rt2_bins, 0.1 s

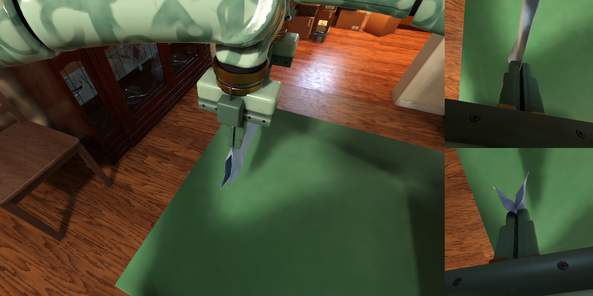R 609 -140 210, 2 -1 -100, -45 -89 0, 2. L 445 -57 213, 3 0 -100, -46 -89 -1, 2. Base. Head -6 49. Camera 188 -8 489, 66 -6 -75, -10 -100 0

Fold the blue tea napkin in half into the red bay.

0 121 137 130 129 128 130 255 120 136 130 128 128 129 255 128 128 128 128 128
